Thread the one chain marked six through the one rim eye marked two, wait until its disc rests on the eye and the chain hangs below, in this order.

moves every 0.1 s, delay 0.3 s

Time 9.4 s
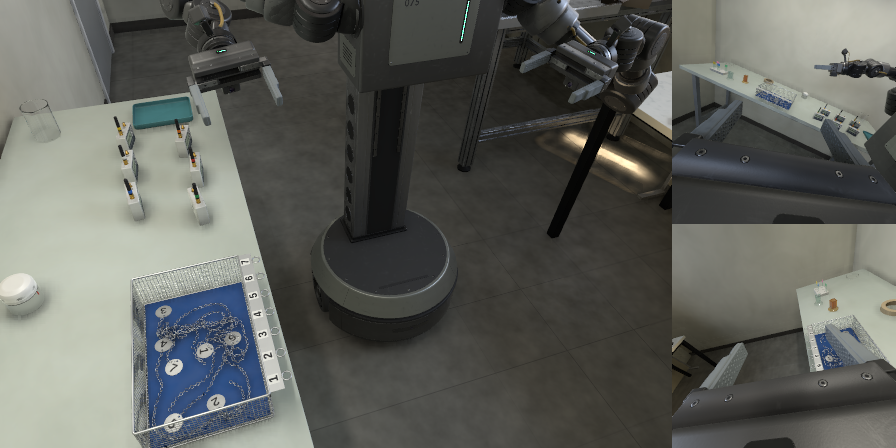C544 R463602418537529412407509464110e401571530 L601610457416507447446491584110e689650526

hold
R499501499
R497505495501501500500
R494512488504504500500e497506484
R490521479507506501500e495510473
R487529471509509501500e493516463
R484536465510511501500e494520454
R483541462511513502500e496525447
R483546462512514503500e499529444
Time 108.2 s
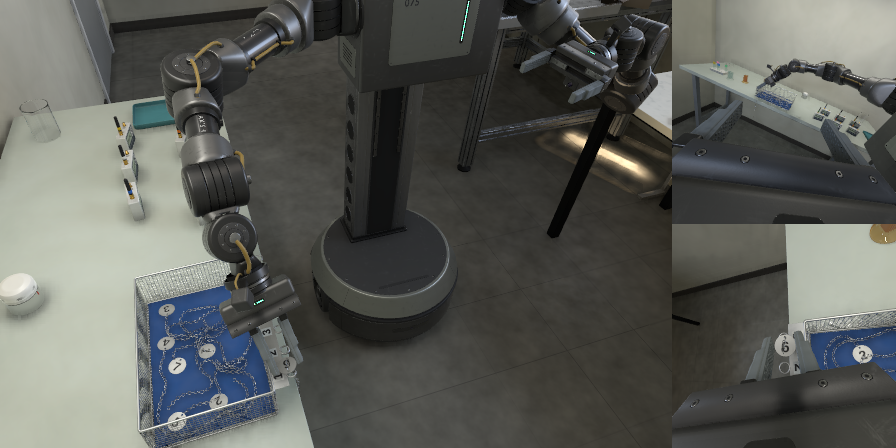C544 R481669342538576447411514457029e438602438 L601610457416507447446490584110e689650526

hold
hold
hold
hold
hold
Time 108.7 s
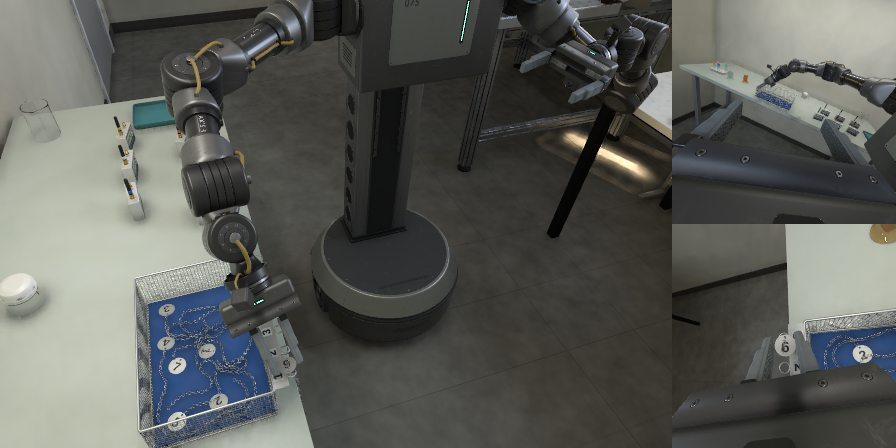C544 R481669342538576447411514457029e438602438 L601610457416507447446490584110e689650526

hold
hold
hold
hold
R501501500
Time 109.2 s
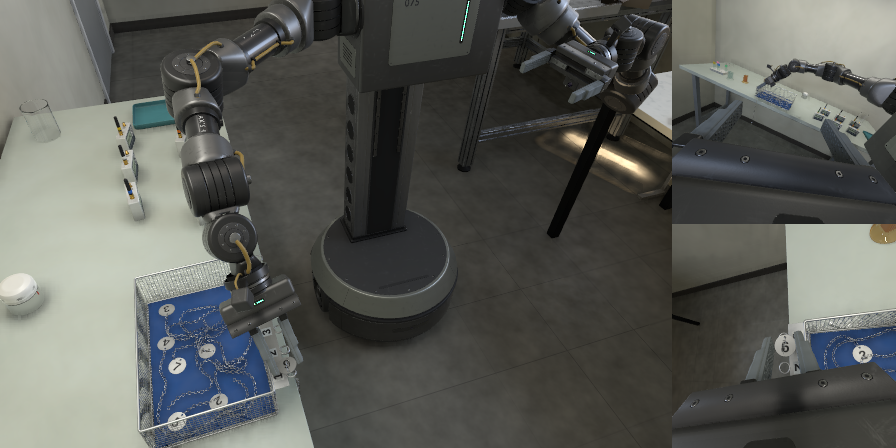C544 R481669342538576447411514457029e438602438 L601610457416507447446490584110e689650526

hold
R503501501
R506501502
R508501503
R509501502
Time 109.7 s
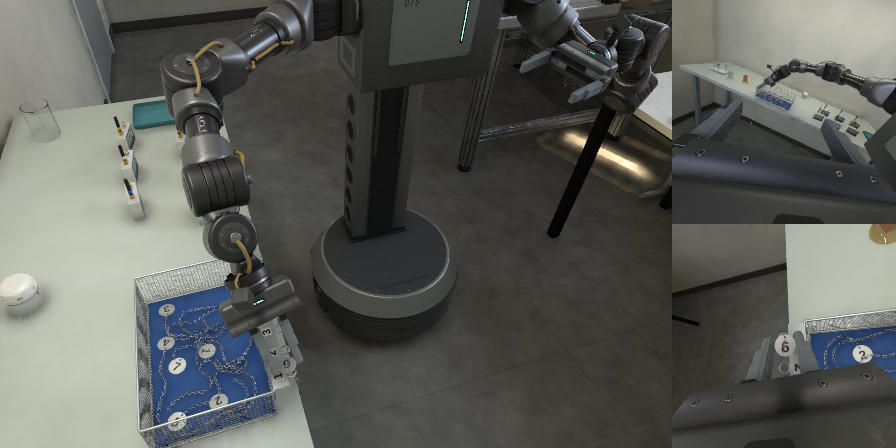C544 R481669342537576446411514457029e438602438 L601610457416507447446491584110e689650526

R509501502
R509500502
R505496502
R502491501
R500492500
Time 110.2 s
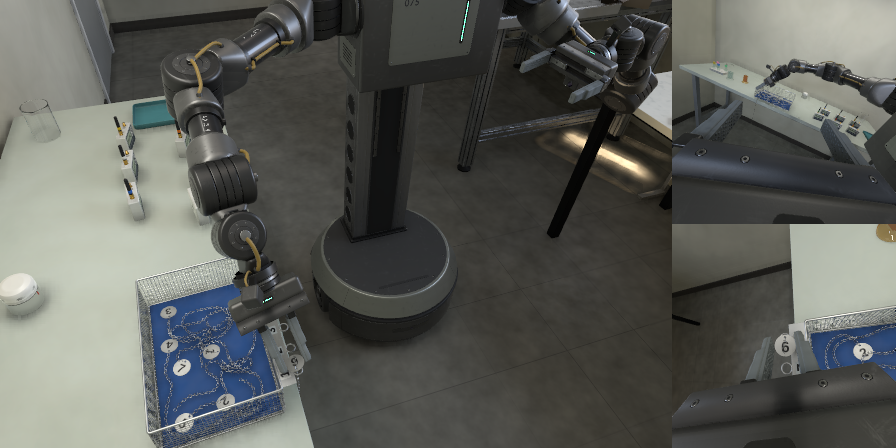C544 R484669343537576447411514457029e438602438 L601610457416507447446491584110e689650526

R500495500
hold
hold
hold
R500500500
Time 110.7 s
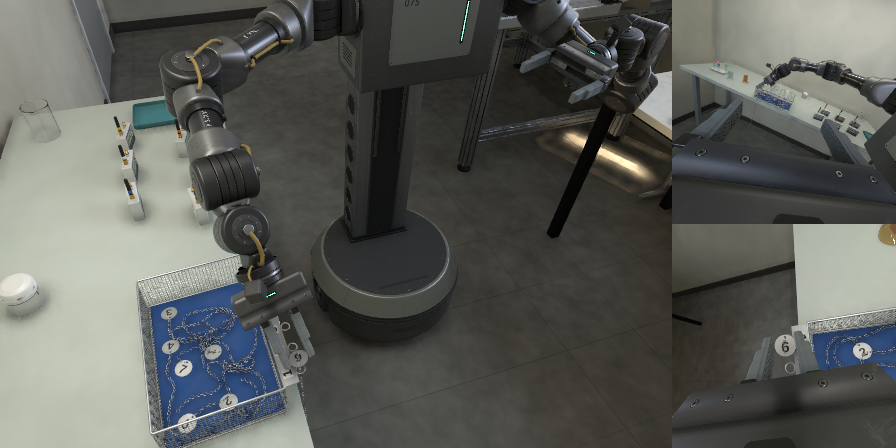C544 R485667343538576447411514457029e438601438 L601610457416507447446490584110e689650526

hold
hold
hold
R499503500
R497505499
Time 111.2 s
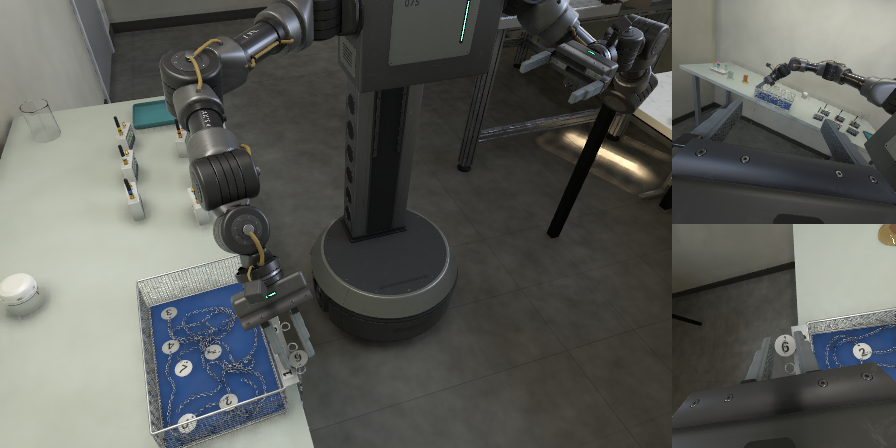C544 R485667343538576447411514457029e438601438 L601610457416507447446490584110e689650526

R497507499
R499506500
R500504501
R501502501
R502502501
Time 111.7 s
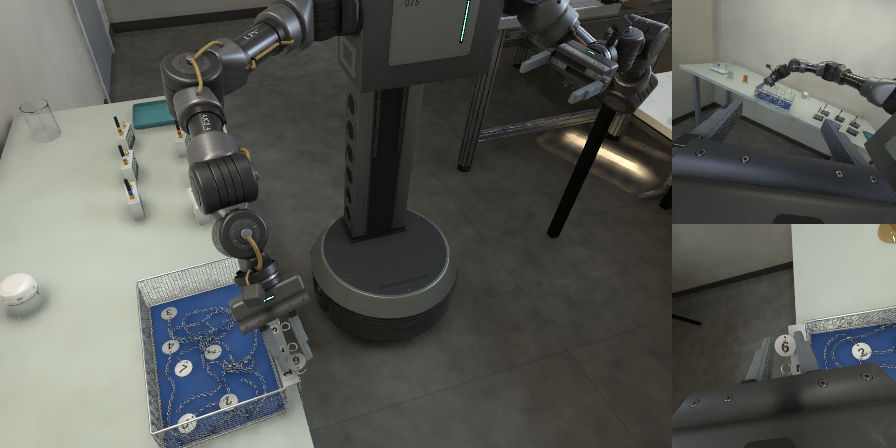C544 R484669343538576447411514457029e439602438 L601610457416507447446490584110e689650526

R504502501
R505501502
R506501502
R505498501
R503495500
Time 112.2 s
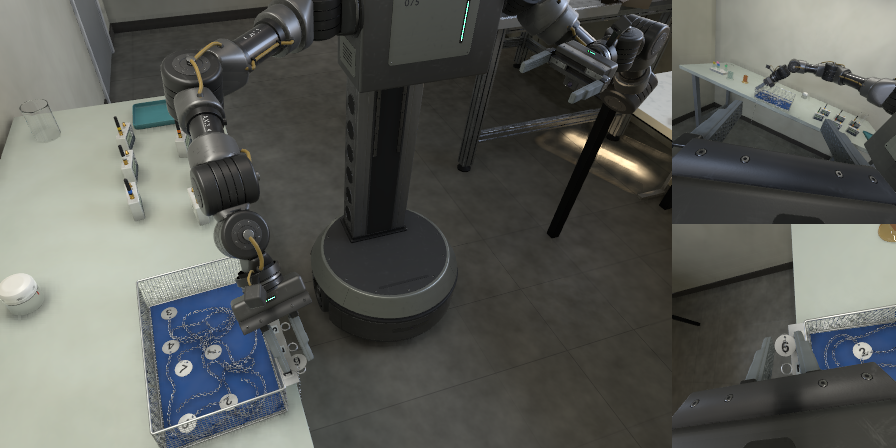C544 R485669343537576446411514457029e438602438 L601610457416507447446491584110e689650526

R501495500
R500496500
hold
hold
R500500500
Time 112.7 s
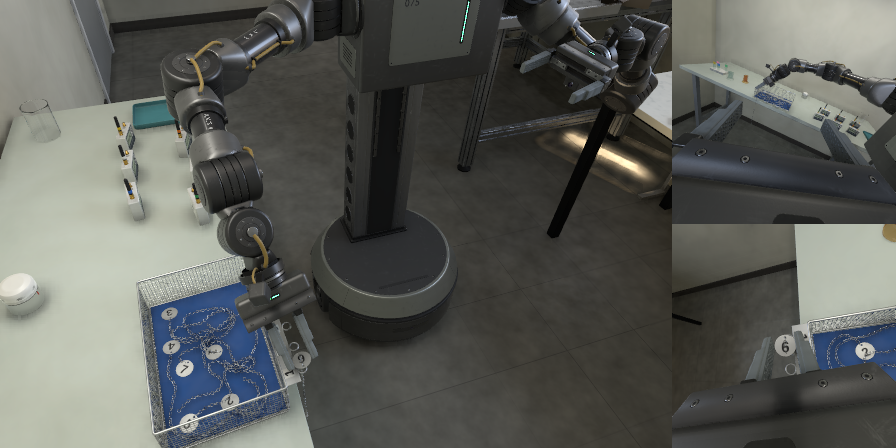C544 R486668344538576447411514457029e439602438 L601610457416507447446490584110e689650526

hold
hold
hold
hold
hold
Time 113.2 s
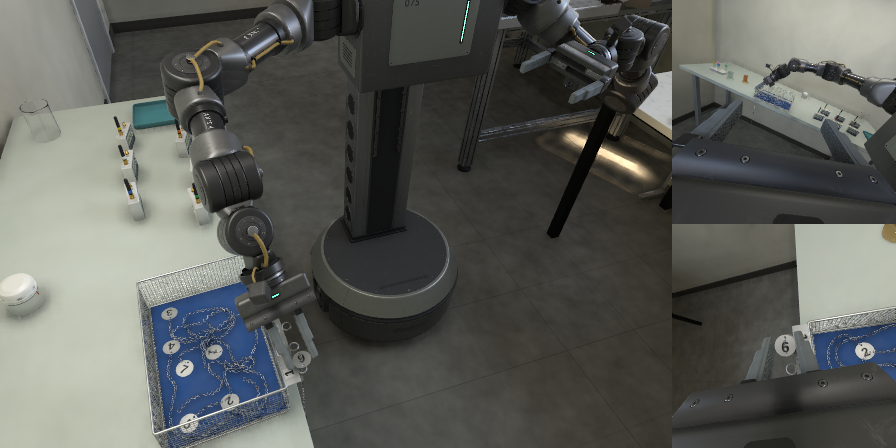C544 R486668344538576447411514457029e439602438 L601610457416507447446490584110e689650526

hold
hold
hold
hold
hold
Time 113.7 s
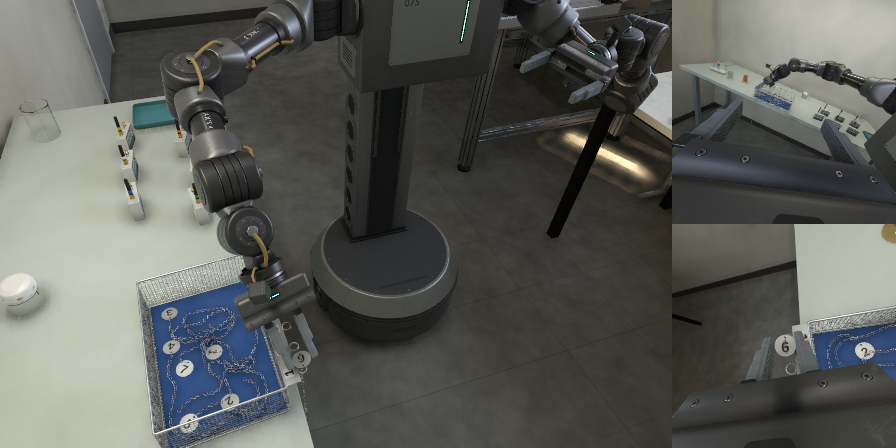C544 R486668344538576447411514457029e439602438 L601610457416507447446490584110e689650526

hold
hold
hold
hold
hold
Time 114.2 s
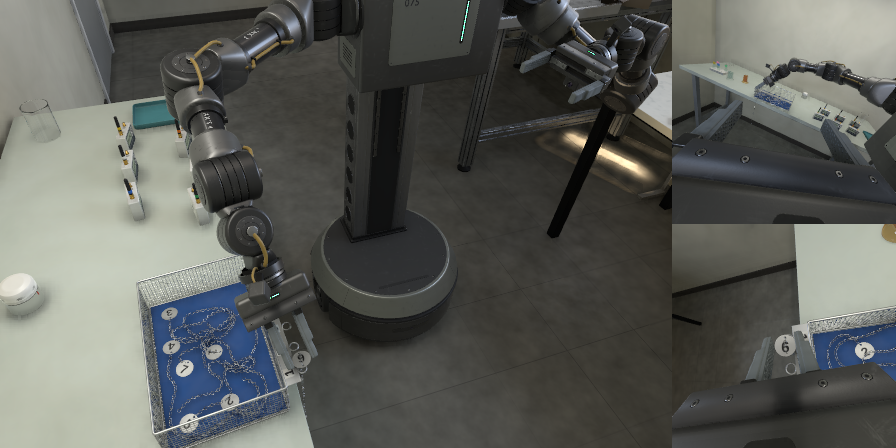C544 R486668344538576447411514457029e439602438 L601610457416507447446490584110e689650526

hold
hold
R500491501499500501500
R501480502497500502500
R502467503496500503500
R503458505496500503500
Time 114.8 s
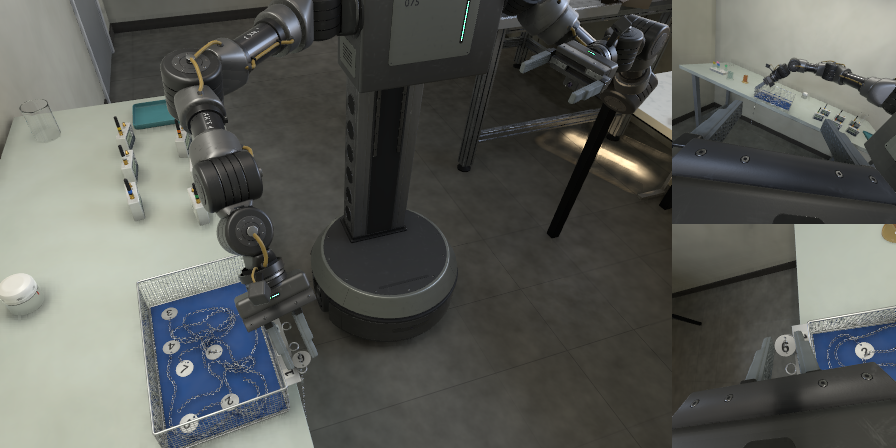C544 R486668344538576447411514457029e439602438 L601610457416507447446490584110e689650526

R504449506497500503500
R504444507497500503500
R504441507497499503500
R504440507497500503500
R504440507497500503500e501471504
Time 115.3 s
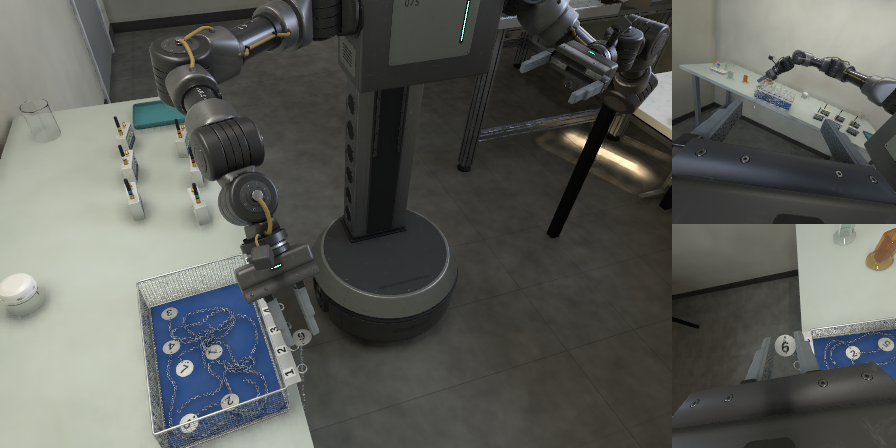C544 R487649346534574442410507457029e435592441 L601610457416507447446490584110e689650526

R504441507497500503500e503469504
R504439506496500502500e504470504
R504440505497500503500e507471504
R503442504497500503500e511469502
R502443503497500503500
